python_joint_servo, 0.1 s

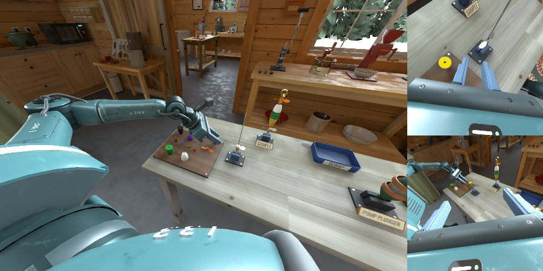R joints 1 54 61 130 -54 89 -15, 288 -308 363, 54 79 -28, 83 -56 3, 110. L joints 76 67 -85 115 -91 42 -11, 484 180 104, 40 -57 -72, -82 -57 0, 28. Torso joints 349. Base. Head 28 41. Camera 103 39 473, 66 35 -66, 47 -88 0
right.servo_j([0.020, 0.939, 1.066, 2.267, -0.946, 1.545, -0.258])
right.gripper.move(0.110)
left.servo_j([1.332, 1.171, -1.483, 2.004, -1.584, 0.731, -0.189])
left.gripper.move(0.028)
torso.move(0.349)
base.move(0.000, 0.000, 0.000)
head.move(0.488, 0.721)

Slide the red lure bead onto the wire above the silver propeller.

left.servo_j([1.291, 1.291, -1.491, 2.062, -1.683, 0.677, -0.058])
head.move(0.486, 0.721)
